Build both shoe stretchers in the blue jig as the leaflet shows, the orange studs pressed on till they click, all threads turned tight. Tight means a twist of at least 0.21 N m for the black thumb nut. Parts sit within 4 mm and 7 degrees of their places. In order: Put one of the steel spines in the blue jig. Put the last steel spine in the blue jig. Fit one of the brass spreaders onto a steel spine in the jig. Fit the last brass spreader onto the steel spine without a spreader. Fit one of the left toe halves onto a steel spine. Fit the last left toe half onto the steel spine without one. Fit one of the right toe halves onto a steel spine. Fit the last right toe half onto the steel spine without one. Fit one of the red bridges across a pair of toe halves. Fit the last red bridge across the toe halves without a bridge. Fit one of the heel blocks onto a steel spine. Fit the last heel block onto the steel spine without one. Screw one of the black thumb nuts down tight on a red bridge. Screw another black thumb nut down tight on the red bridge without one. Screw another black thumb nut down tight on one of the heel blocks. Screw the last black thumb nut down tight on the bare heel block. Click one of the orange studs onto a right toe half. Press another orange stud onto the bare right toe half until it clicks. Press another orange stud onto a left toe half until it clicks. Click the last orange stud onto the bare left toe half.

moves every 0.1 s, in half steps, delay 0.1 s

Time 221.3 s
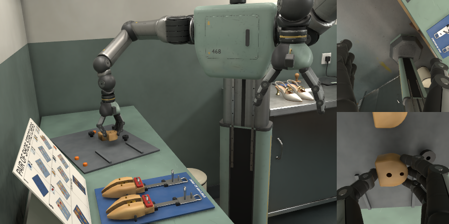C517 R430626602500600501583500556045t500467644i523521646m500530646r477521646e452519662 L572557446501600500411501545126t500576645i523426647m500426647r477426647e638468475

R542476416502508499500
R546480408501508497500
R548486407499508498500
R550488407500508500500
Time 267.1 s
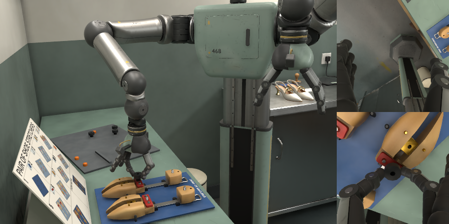C517 R469628501496600504426494567023t500478644i523590639m500519646r477588640e437517550 L572557446501600500411501545126t500576645i523426647m500426647r477426647e638467476

R499498503500618500500i500497502r500497502e496520508
R499498503500618500500i500497502r500501499
R499498503500618500500
R499498503500618500500i500499500r500501499
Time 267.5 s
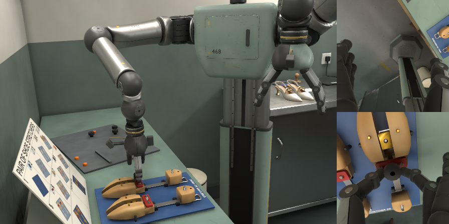C517 R469628501500600506504494600023t500478644i523585642m500519646r477586642e435522553 L572557446501600500411501545126t500576645i523426647m500426647r477426647e638467476

R499498503500620500500r500498501
R501498504500618500500e492520517
R501498504500616500500i500498501r500496502
R501498504500616500500i500496502m500469485
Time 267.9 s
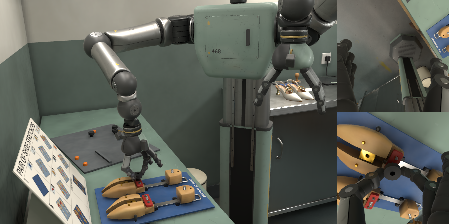C517 R469628501505600504580494560023t500478644i523584642m500519646r477586642e433527558 L572557446501600500411501545126t500576645i523426647m500426647r477426647e638467476

R501498504499618498500e492514520
R501498504499616498500r500497501
R502498503500616500500i500497501r500497501
R502498503500618500500
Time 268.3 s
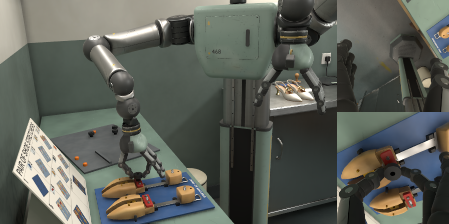C517 R468628501506600498597494476023t500478644i523581644m500519646r477582643e431531562 L572557446501600500411501545126t500576645i523426647m500426647r477426647e638467476

R502498503500616500500r500497501
R502498503500618500500e501514504
R502498503499616498500
R502498503499618498500
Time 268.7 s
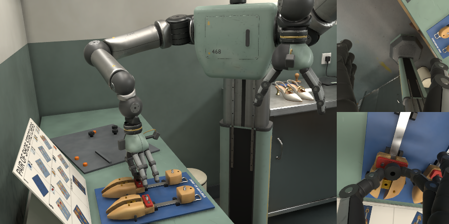C517 R468628501502600494543494410023t500478644i523578645m500519646r477578645e431534565 L572557446501600500411501545126t500576645i523426647m500426647r477426647e638468476

R502498503502618499500e505498487
R502498503502618499500e506492481
R504498502500610500500t500515495i500499500m500475490
R504498502500568500500t500505498i500499500m500491497e505500489
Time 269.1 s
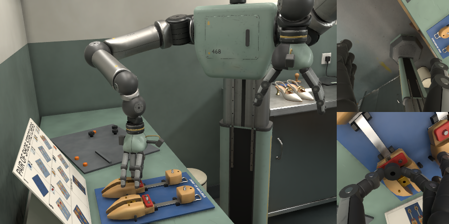C517 R468628501498600495458494409023t500478644i523578645m500519646r477578645e432535562 L572557446501600500411501545126t500576645i523426647m500426647r477426647e638467476

R502498503500516500500t500499500i500501500m500500501e500484490
R501498502500454500500i500501500m500501500e497476495
R501498502500406500500t500499500
R501498502498386501500t500499500m500500499e495480503
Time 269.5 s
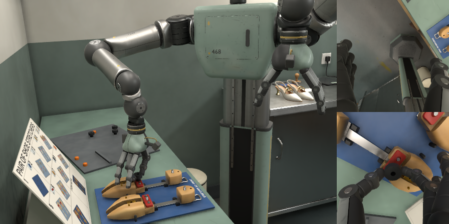C517 R468628501498600495463494407027t500477644i523579645m500522647r477578645e432531562 L572557446501600500411501545126t500576645i523426647m500426647r477426647e638467476

R499498503498384501500t500497500m500502499
R498498501500382500500t500494500i500508496m500505499r500508496
R500498500500384500500t500495500i500514492m500506499r500514493
R501498502500384500500t500497500i500514492m500504500r500514492e502480489
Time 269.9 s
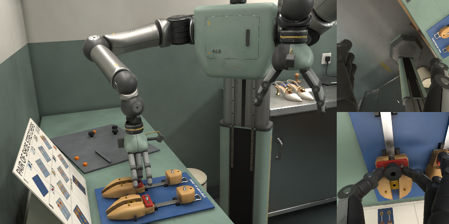C517 R468628501503600495548494412033t500474645i523582643m500524646r477581643e431528562 L572557446501600500411501545126t500576645i523426647m500426647r477426647e638467476

R501498502500382500500i500513491m500501500r500513491
R500498500498382501500i500512491r500512491
R501498502498382501500
R501498502500382500500i500506495r500506495
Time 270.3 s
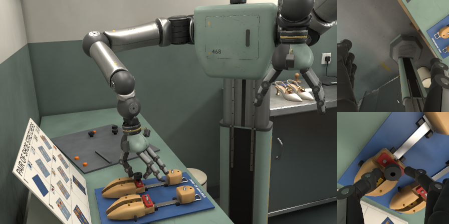C517 R469628501506600499598494481037t500472645i523598633m500527646r477598633e432524559 L572557446501600500411501545126t500576645i523426647m500426647r477426647e638467476

R500498500501384502500r500503497
R501498502499384503500
R501498502498382501500i500501499
R502498503500384500500e515476473
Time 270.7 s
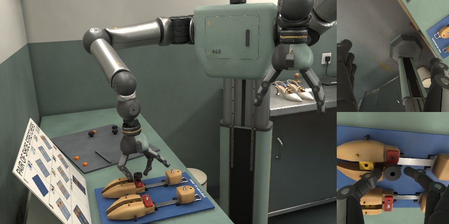C517 R468628501504600504577494564037t500472645i523602630m500527646r477602629e434520554 L572557446501600500411501545126t500576645i523426647m500426647r477426647e638467476

R501498502500384500500
R501498502500382500500
R501500502500384500500
R501498502498382501500e516470477
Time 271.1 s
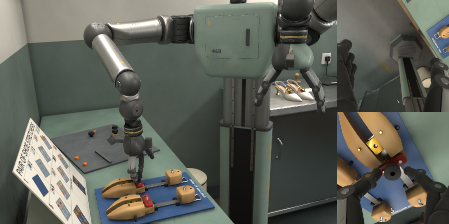C517 R469628501500600506500494600037t500472645i523602629m500527646r477602629e437515549 L572557446501600500411501545126t500576645i523426647m500426647r477426647e638467476

R501498502498382501500e511482485
R502498503498386501500e502504496
R501498504500384500500
R499498503500382500500e496506505
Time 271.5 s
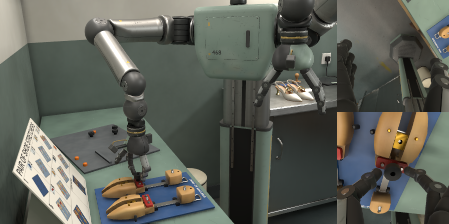C517 R469628501496600504423494564037t500472645i523602629m500527646r477602629e438512548 L572557446501600500411501545126t500576645i523426647m500426647r477426647e638466475

R499502503498382501500t500501500m500499500
R501498502498384501500t500504500m500496500
R500494500498390501500
R502498503500430500500t500504500m500496500
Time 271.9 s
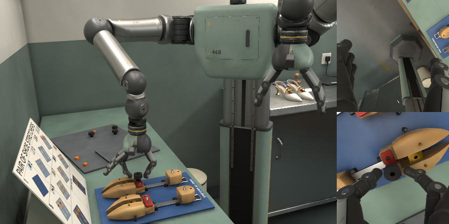C517 R468628501494600499402494482034t500473645i523602629m500525646r477602629e437511549 L572557446501600500411501545126t500576645i523426647m500426647r477426647e638468476

R501498502500474500500t500504500m500496500
Rt500504500m500496500
R499500503500500500500t500504500m500496500
Rt500501500m500499500
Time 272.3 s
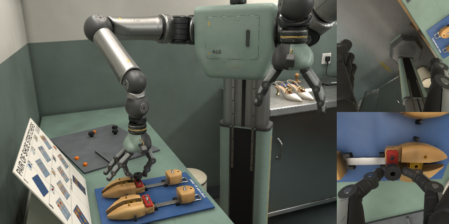C517 R469628501495600498408494461027t500477645i523602629m500521647r477602629e437510550 L572557446501600500411501545126t500576645i523426647m500426647r477426647e638468476

Rt500508498i500497502m500488496r500498502
R501498502500508500500t500515494i500494505m500477490r500496503
R501500502500550500500t500521491i500494505m500469485r500494505
R502500503500594500500t500520492i500494505m500471486r500494505
R501498504500612500500t500520492i500494505m500470486r500494505
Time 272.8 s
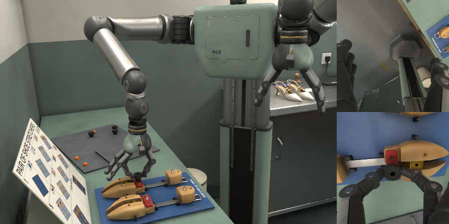C517 R469628501494600499401494486023t500479644i523597633m500520646r477598632e437513549 L572557446501600500411501545126t500576645i523426647m500426647r477426647e638468476

R499498503500616500500i500493505r500494505
R501498504500618500500i500493504r500493504e501520497
R501498504500616500500i500493504r500493504
R502498503500618500500i500493504r500493504
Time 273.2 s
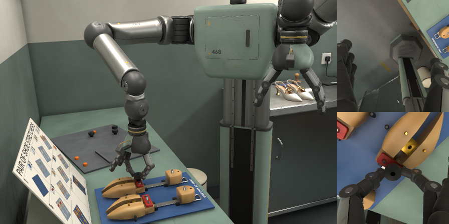C517 R469628501495600504426494567023t500479644i523589639m500519646r477591638e437518550 L572557446501600500411501545126t500576645i523426647m500426647r477426647e638467476

R501498504499618498500i500493504r500493504
R501498504499618498500i500493504
R502498503502618499500i500493503r500494503e495520511
R502498503502616499500r500495503
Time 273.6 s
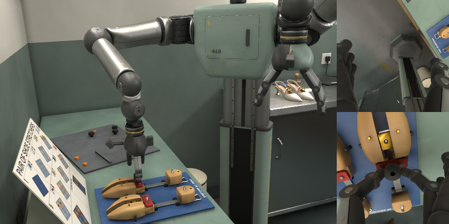C517 R468628501500600506504494600023t500478644i523582643m500519646r477584642e435523553 L572557446501600500411501545126t500576645i523426647m500426647r477426647e639467476

R502498503500618500500
R502498503500618500500i500499501r500496502
R502498503499618498500e492518520
R502498503499616498500
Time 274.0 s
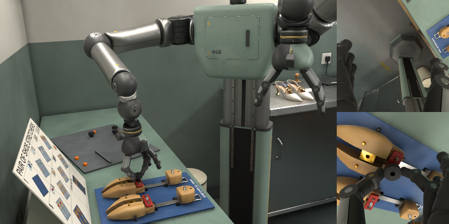C517 R468628501505600504580494559023t500478644i523578645m500519646r477579645e433527558 L572557446501600500411501545126t500576645i523426647m500426647r477426647e638467476

R502498503500616500500
R502498503502618499500
R502498503500618500500e496516515
R502498503500618500500
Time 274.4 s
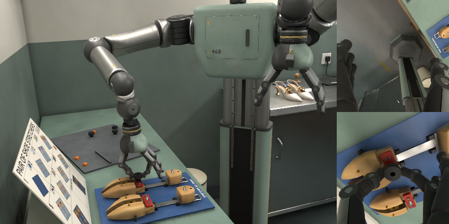C517 R469629501506600499597494476023t500478644i523578645m500519646r477578645e431532562 L572557446501600500411501545126t500576645i523426647m500426647r477426647e638467476

R501498502499616498500
R502498503499616498500
R502498503500616500500e503512501
R501500502500618500500e504502492
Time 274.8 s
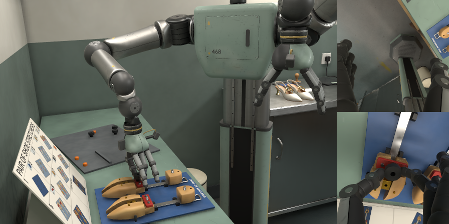C517 R469629501503600495544494410023t500479644i523578645m500519646r477578645e431535565 L572557446501600500411501545126t500576645i523426647m500426647r477426647e638467476

R501500502500620500500e504494488
R501498502500620500500
R501498502500610500500t500515495m500477491e506498484
R501500502500568500500t500505499m500492498
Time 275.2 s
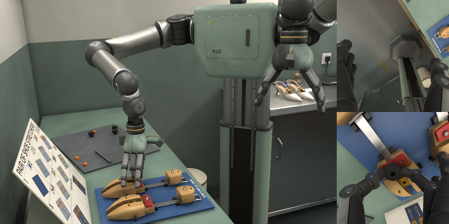C517 R469629501497600495458494409023t500479644i523578645m500519646r477578645e432535562 L572557446501600500411501545126t500576645i523426647m500426647r477426647e638467476

R501498502500514500500t500499500m500500501e500482490
R499498503500454500500m500501500e497474495
R499500503500408500500t500499500
R501500502500386500500t500499500m500500499e495482503
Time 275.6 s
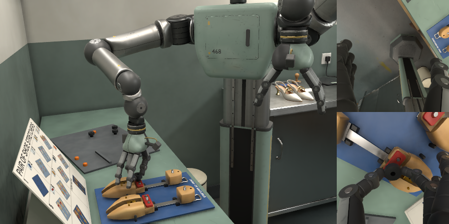C517 R468629501497600495463494407027t500477644i523578645m500522647r477578645e432531562 L572557446501600500411501545126t500576645i523426647m500426647r477426647e638468476

R501498502499382498500t500497499m500502499
R501496502498382501500t500496499m500503499
R499498503498384501500t500497500e502482492
R501498502500384500500i500503499m500502500r500503499
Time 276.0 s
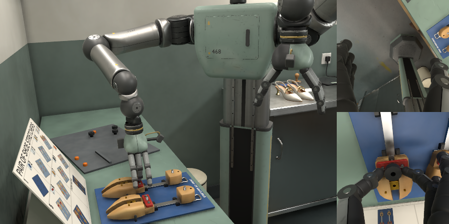C517 R469629501503600495548494412031t500474644i523578645m500524646r477578645e431527562 L572557446501600500411501545126t500576645i523426647m500426647r477426647e638467476

R501498502500382500500i500513493m500502501r500512493
R500498500500382500500t500499501i500516491r500514492
R501498502500382500500r500514492
R501498502498384501500i500512491r500511493
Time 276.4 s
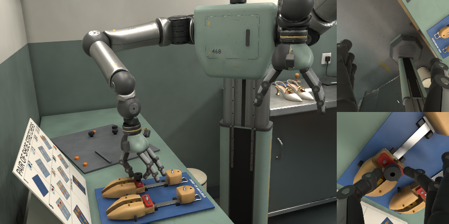C517 R469629501506600499598494481036t500473645i523590639m500526646r477588639e432523559 L572557446501600500411501545126t500576645i523426647m500426647r477426647e638467476

R499498503498384501500i500509493r500509494
R501498502500384500500i500508493r500509493
R501498502501384502500e518478466
R501500502499382503500
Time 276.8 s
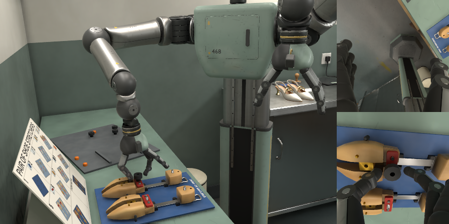C517 R469629501505600504577493564036t500472645i523600631m500526647r477600631e434519554 L572557446501600500411501545126t500576645i523426647m500426647r477426647e638467476

R502498499498384501500e516472470
R501498502500384500500i500501499
R501498502500382500500
R502498503500384500500
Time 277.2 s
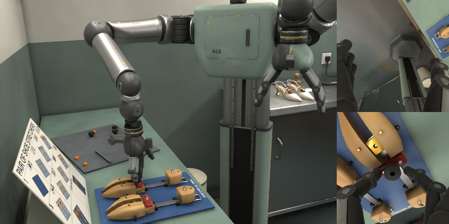C517 R469629501500600506500494600036t500472645i523602629m500526647r477602629e438514548 L572557446501600500411501545126t500576645i523426647m500426647r477426647e638467476

R501498502498382501500
R499498503498384501500e500506500
R501498502500384500500e491524511
R501500504500384500500
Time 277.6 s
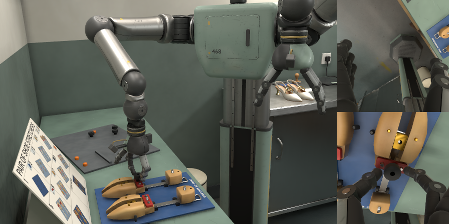C517 R469629501495600503416494554036t500472645i523602629m500526647r477602629e438514548 L572557446501600500411501545126t500576645i523426647m500426647r477426647e638468476

R501500504500384500500t500502500m500498500e496502505
R501498502500384500500t500505500m500495500
R501500502498390501500t500505500
R499498503498430501500t500505500m500495500
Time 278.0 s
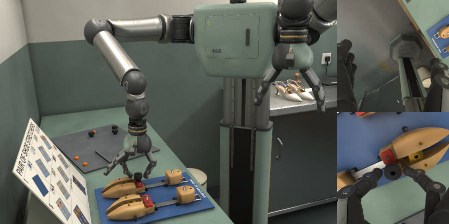C517 R468629501494600499402494482031t500474645i523602629m500524647r477602629e437512550 L572557446501600500411501545126t500576645i523426647m500426647r477426647e638467475

R499496503500474500500t500505500m500495500
R501498502t500501500m500498500
Rt500509497i500498502m500487495r500498502
Rt500516493i500496504m500476489r500495504
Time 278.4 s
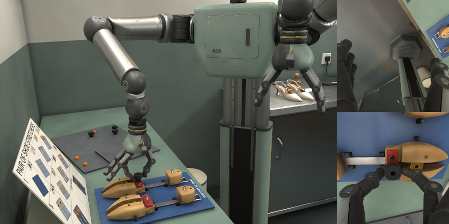C517 R469629501495600498408494461027t500477645i523602629m500522647r477602629e437511550 L572557446501600500411501545126t500576645i523426647m500426647r477426647e638467476

Rt500521491i500494505m500469485r500494505
R501498502500508500500i500494505r500494505
R501498502500550500500t500521492i500494505m500470486r500494505
R501496502500594500500i500494505r500494505
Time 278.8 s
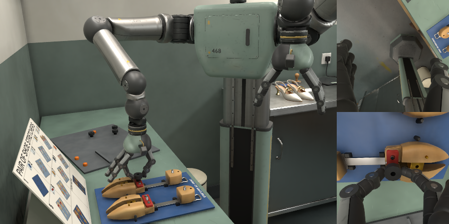C517 R469629501494600499403494476023t500479644i523596634m500520646r477596635e437512550 L572557446501600500411501545126t500576645i523426647m500426647r477426647e638467476

R499496503500614500500t500520492i500493505r500493505
R499498503500616500500
R499498503500616500500i500495503
R499498503500618500500i500494503r500497502
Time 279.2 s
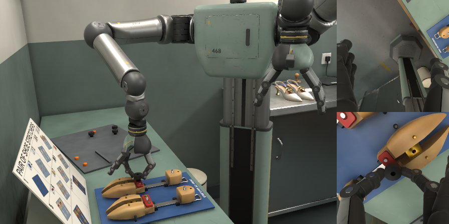C517 R469629501495600503413494549023t500479644i523589639m500520646r477589640e436518550 L572557446501600500411501545126t500576645i523426647m500426647r477426647e638467476

R499498503500618500500i500494503r500497502
R501498504500618500500i500494503m500470486
R501498504500616500500i500494503r500499500e495518511
R501498504500616500500i500494503
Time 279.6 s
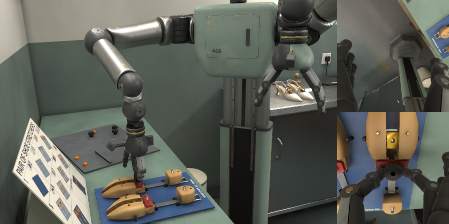C517 R469629501499600506483494598023t500479644i523583643m500520646r477587642e435523553 L572557446501600500411501545126t500576645i523426647m500426647r477426647e638467476

R501498504500618500500
R501498504502618499500r500497502
R501498504501618497500r500495503e492518517
R502498506499618498500
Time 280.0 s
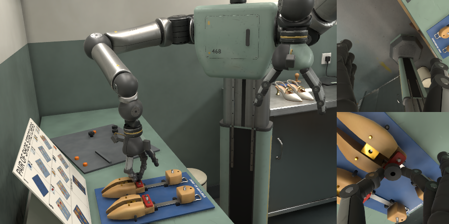C517 R468629501504600505565494576023t500479645i523578645m500520646r477586642e433528557 L572557446501600500411501545126t500576645i523426647m500426647r477426647e639467476

R502498506500618500500r500498501
R503498505500616500500
R503498505500616500500e496516515
R503498505499616498500
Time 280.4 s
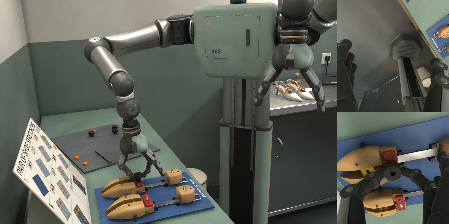C517 R468629501506600500600494497023t500479645i523578645m500520646r477582644e432532562 L572557446501600500411501545126t500576645i523426647m500426647r477426647e638467476

R502498503499616498500
R502498503502616499500
R502498503502616499500e502514503
R502498503500618500500
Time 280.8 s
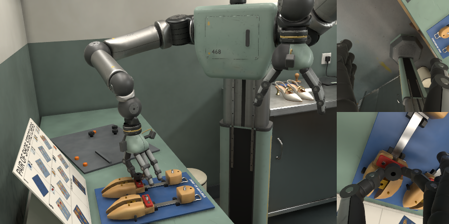C517 R468629501504600496562494422023t500479644i523578645m500520646r477582644e431536565 L572557446501600500411501545126t500576645i523426647m500426647r477426647e638467476

R502498503500618500500e501496494
R502498503499616498500e504492488
R504498502500618500500e504494485
R502498503500610500500t500515494m500476490r500499500e506492481
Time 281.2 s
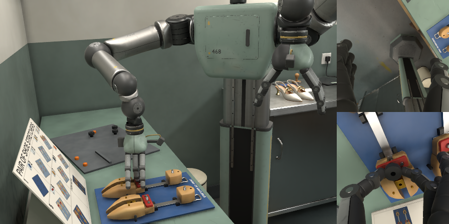C517 R468629501499600494478494403023t500479644i523578645m500520646r477582644e432535563 L572557446501600500411501545126t500576645i523426647m500426647r477426647e638467476

R501498502500566500500t500505499m500491498
R501498502498514501500t500499500m500500501r500501500e502484489
R501498502498454501500m500501500r500501500e497470492
R501498502500406500500t500499500
